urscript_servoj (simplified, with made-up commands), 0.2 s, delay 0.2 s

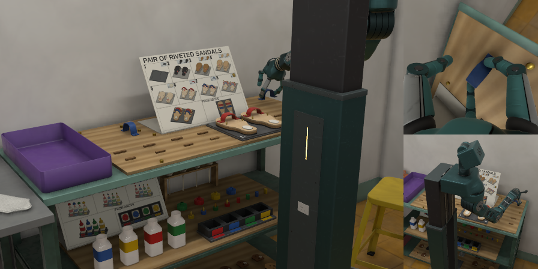R joints -71 38 69 24 -40 155, 249 651 71, 2 50 -86, -4 -86 -51, 66, tips 0 -48 153, 33 19 152, -33 19 153. Torso joints 585. Base. Camera -1282 -1023 636, 55 77 -32, 81 -58 -1
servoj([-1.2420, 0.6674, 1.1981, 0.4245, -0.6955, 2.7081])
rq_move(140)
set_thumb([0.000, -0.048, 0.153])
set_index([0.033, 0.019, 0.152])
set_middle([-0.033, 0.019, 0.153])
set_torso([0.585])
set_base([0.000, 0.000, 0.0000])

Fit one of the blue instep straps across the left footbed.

servoj([-1.2078, 0.4283, 1.7147, 0.3665, -0.9672, 2.8159])
rq_move(166)
set_thumb([0.000, -0.048, 0.152])
set_index([0.020, 0.011, 0.148])
set_middle([-0.021, 0.011, 0.149])
set_base([0.000, 0.000, 0.0002])
